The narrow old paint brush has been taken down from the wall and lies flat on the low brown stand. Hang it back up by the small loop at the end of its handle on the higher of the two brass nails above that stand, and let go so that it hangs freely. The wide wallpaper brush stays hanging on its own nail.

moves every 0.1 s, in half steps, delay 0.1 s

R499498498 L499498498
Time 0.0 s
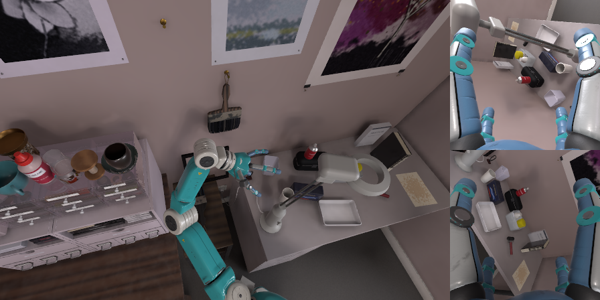C557 R708679244449529581578477558126t500427623i572500623m500572623r428500623e718729176 L541667340586552501482531407126t500573623i573500623m500427623r427500623e473702312

R499496498
R499490498e499494498 Le495498496
R499482498e499486498 L499498498e491496494
R499478498e498480497 Le487494492
R499474498e498476497 L499500498e483492490
R499468498e498472497 Le481490487
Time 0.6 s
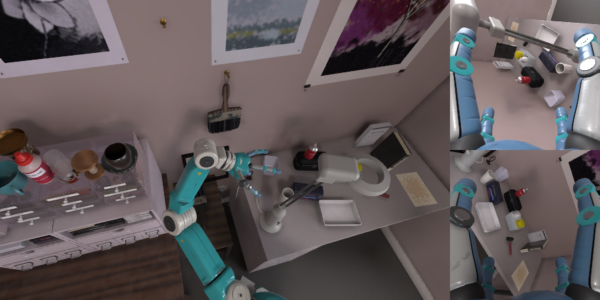C557 R707676244449529581578477558126t500427623i572500623m500572623r428500623e717726176 L541667340586552501482531407126t500573623i573500623m500427623r427500623e471701311

R499464498e499468498 Le481488487
R499460498e499462498 Le481486487
R499458498e498460497 Le481486487
R499458498e498460497 L497498500e481486487
R499456498e498460497 Le483488487
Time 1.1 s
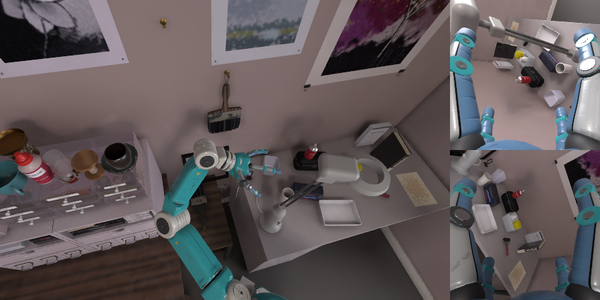C557 R707667244449529581578477558126t500427623i572500623m500572623r428500623e717716175 L541667340586552501482531407126t500573623i573500623m500427623r427500623e466698308

R500456500e499460498 Le486490491
R500458500e499460498 Le489490491
R499460498e499462498 Le490492493
R500464497e499466498 L499498498e491494494
R499468498e499470498 L499496498e492494493
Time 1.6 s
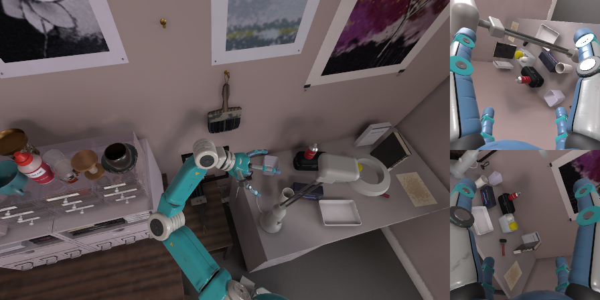C557 R707656244449529581578477558126t500427623i572500623m500572623r428500623e717705175 L541667340586552501482531407126t500573623i573500623m500427623r427500623e462694305

R500474500e500476500 Le494496495
R500478500e500480500 Le496496495
R499482498e500486500 L499496498e498496497
R499488498e500492500 L499494498e499498498
hold
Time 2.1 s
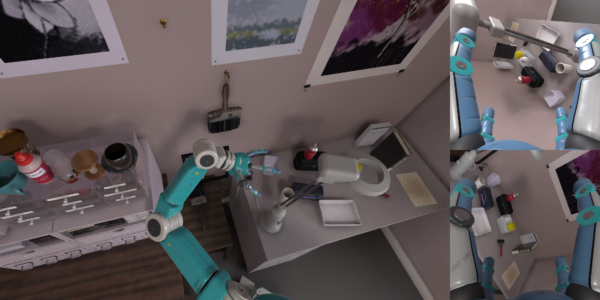C557 R708650245449529581578477558126t500427623i572500623m500572623r428500623e717699174 L541667340586552501482531407126t500573623i573500623m500427623r427500623e461693304

hold
hold
hold
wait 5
L485516506499498498500t500492500i491500500m500509500r509500500
L471538514498494497500t500488500i488500500m500512500r512500500
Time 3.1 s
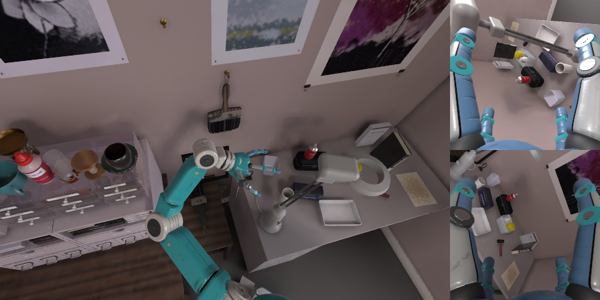C557 R708649245449529581578477558126t500427623i572500623m500572623r428500623e717698174 L541667340586552501482531407126t500573623i573500623m500427623r427500623e461693304

L456560522494488495500t500489500i489500500m500511500r511500500
L447574526488480494500t500491499i490500499m500510499r510500499
L443582524480468490500t500494500i489500500m500511500r511500500
L445580520475460486500t500495500i489500500m500511500r511500500
L449572515475456486500t500495500i495500500m500505500r505500500
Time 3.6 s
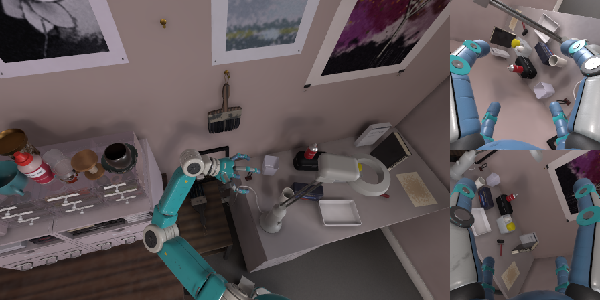C557 R708649245449529581578477558126t500427623i572500623m500572623r428500623e717698174 L529683346588547510499523403100t500557623i556500623m500444623r444500623e456710296

L457564512475456486500t500494500i495500500m500505500r505500500
L461560511474456484500t500494500i499500500m500501500r501500500
L463558510474456484500t500494501i484500499m500516499r516500499
L463558507472454486500t500501500i498500500m500502500r502500500
L465558506472454486500t500497500i494500500m500506500r506500500
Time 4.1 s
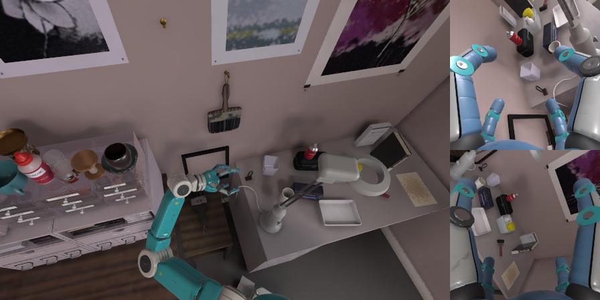C557 R708649245449529581578477558126t500427623i572500623m500572623r428500623e717698174 L517702351585540536540497408083t500549623i547500623m500453623r453500623e451726279

L465558506474456484500t500499499i506500500m500494500r494500500
L465558506474456484500i504500500m500496500r496500500
L466560505474456484500
L467560502474456484500
L467560502474454484500
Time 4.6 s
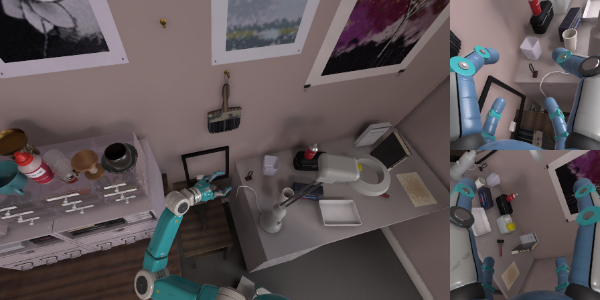C557 R708649245449529581578477558126t500427623i572500623m500572623r428500623e717698174 L508718353570540559571468437081t500548623i547500623m500453623r453500623e449735263

L467560502474454484500
L468560501474456484500
L470560500474456484500
L470560500474454484500
L470562500471454484500
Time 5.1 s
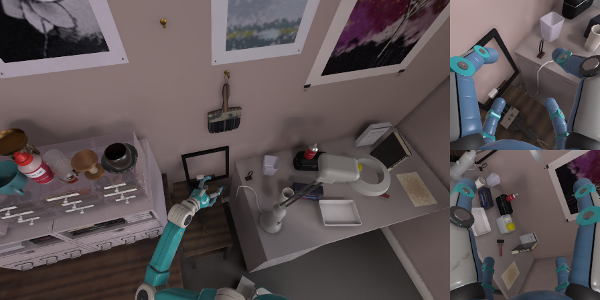C557 R708649244449529581578477558126t500427623i572500623m500572623r428500623e717698174 L499735354549547573582446480081t500548623i547500623m500453623r453500623e451741253

L472562498473456483500
L473562497474456484500
L473564497474454484500
L473568497474454484500e542536499
L471580494472456486500e544536495
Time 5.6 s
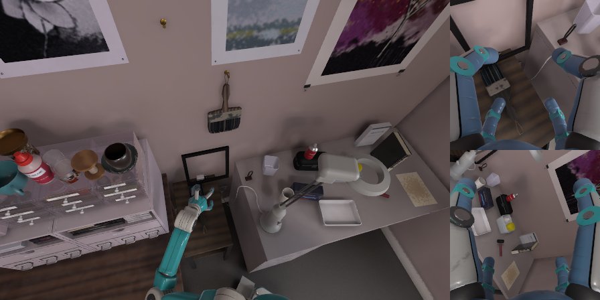C557 R708649244449529581578477558126t500427623i572500623m500572623r428500623e717698174 L490753354526561575570435529081t500548623i547500623m500453623r453500623e458749250

L467594492475458486500
L466606488480466490500
L468612486487478492500
L471618484492490496500
L477616482
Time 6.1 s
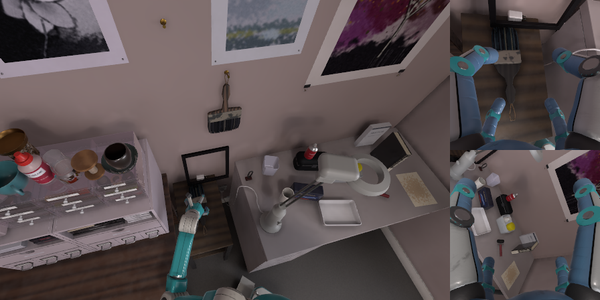C557 R708649244449529581578477558126t500427623i572500623m500572623r428500623e717698174 L481780352509573568547437562081t500548623i547500623m500453623r453500623e469758245

L487602482
L491586484
L496562488
L499540491
L501518494
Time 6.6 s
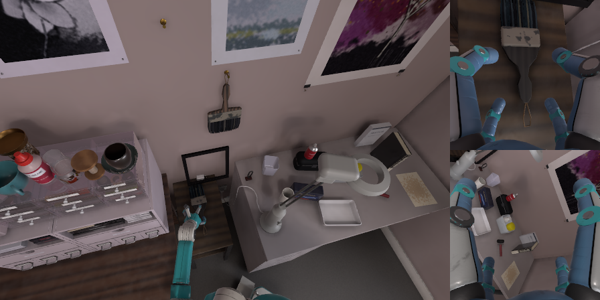C557 R708649244449529581578477558126t500427623i572500623m500572623r428500623e717698174 L477806348509574567546437563081t500548623i547500623m500453623r453500623e474761240

hold
L500498500
hold
L501500502t500495500i496500500m500504500r504500500
L508508507491498501500i495500500m500505500r505500500
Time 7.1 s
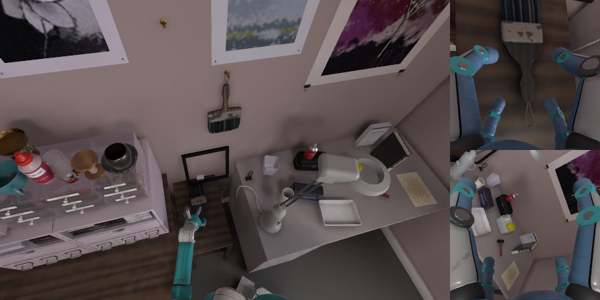C557 R708649244449529581578477558126t500427623i572500623m500572623r428500623e717698174 L478809348509574567546437563081t500548623i547500623m500453623r453500623e474761240

L518520514481500501500t500495500
L522524516471500504500t500496500i494500500m500506500r506500500e512508558
L521526515462500505500t500485498i479500496m500521496r521500496e512504571
L518528514455500506500t500495500i492500499m500508499r508500499e509496587
L516530515450500506500t500502500i503500500m500497500r497500500e509486597
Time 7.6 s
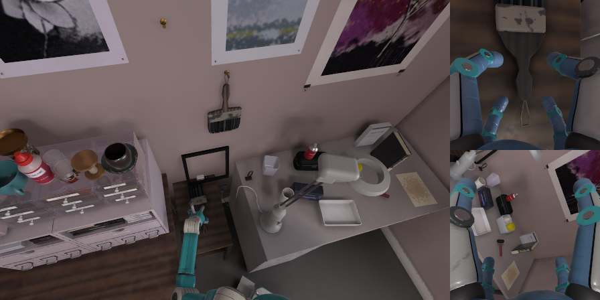C557 R708649244449529581578477558126t500427623i572500623m500572623r428500623e717698174 L482815351506586550547453575063t500539623i538500623m500462623r462500623e477763251

L517532513449500508500t500507501e504474604
L513534511450500506500i508500501m500492501r492500501e500464606
L508538507461500504500e509468590
L506542505472500503500e523480570
L504542502487500502500e522488544
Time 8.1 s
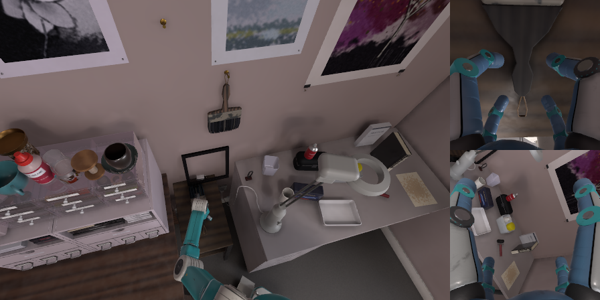C557 R708649245449529581578477558126t500427623i572500623m500572623r428500623e717698174 L485826353501600509549492587067t500540623i540500623m500460623r460500623e479756278

L503534500e509492523
L499522498500500500500
L499512498
L502506499
hold
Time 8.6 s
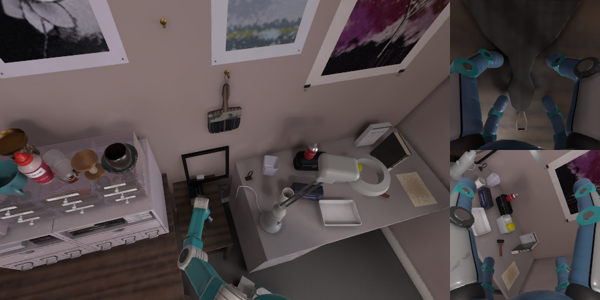C557 R708649245449529581578477558126t500427623i572500623m500572623r428500623e717698174 L485834354500600503549498587068t500540623i541500623m500459623r459500623e482754284

hold
hold
hold
hold
L499494498
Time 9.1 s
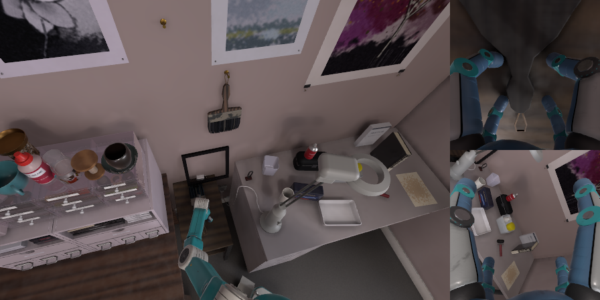C557 R708649245449529581578477558126t500427623i572500623m500572623r428500623e717698174 L485834354500600503549498587068t500540623i541500623m500459623r459500623e482754284

hold
hold
hold
L496502498t500495500i495500500m500505500r505500500
L493504498500502500500
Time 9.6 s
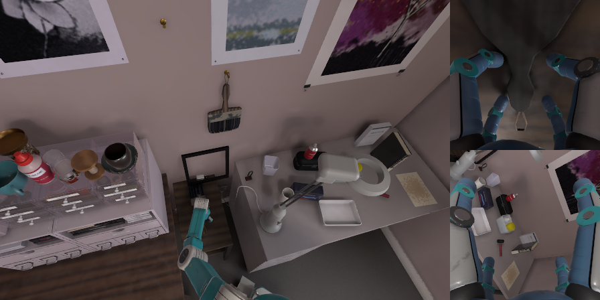C557 R708649245449529581578477558126t500427623i572500623m500572623r428500623e717698174 L485834353500600503549498587068t500540623i541500623m500459623r459500623e482754284

L495504496t500495500i495500500m500505500r505500500
L496502498t500495500i495500500m500505500r505500500
L496502498t500495500i495500500m500505500r505500500
Lt500495500i495500500r505500500
Lt500495500i495500500m500505500r505500500
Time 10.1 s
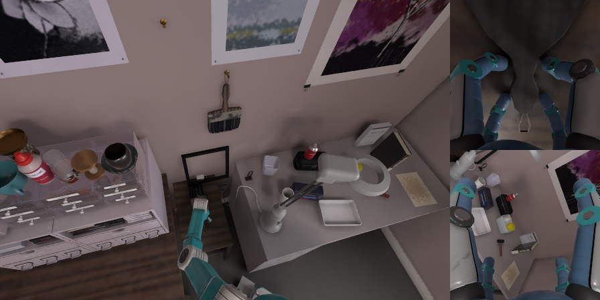C557 R708649244449529581578477558126t500427623i572500623m500572623r428500623e717698174 L484835353500600502549498587055t500533623i534500623m500465623r465500623e482754284

Lt500495500i495500500m500505500r505500500
Lt500495500i495500500r505500500
Lt500495500i495500500m500505500r505500500
Lt500495500i495500500m500505500r505500500
Lt500501500i499500500r505500500
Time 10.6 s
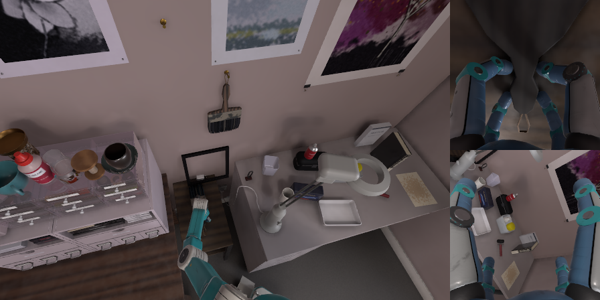C557 R708649244449529581578477558126t500427623i572500623m500572623r428500623e717698174 L484835353500600502549498587043t500526623i528500623m500469623r471500623e482754284

Lt500501500m500505500r505500500
Li501500500m500499500r505500500
Lt500499500i499500500m500501500r501500500
Lt500485494i479500491m500519492r519500492
Lt500473485i463500477m500536479r535500478
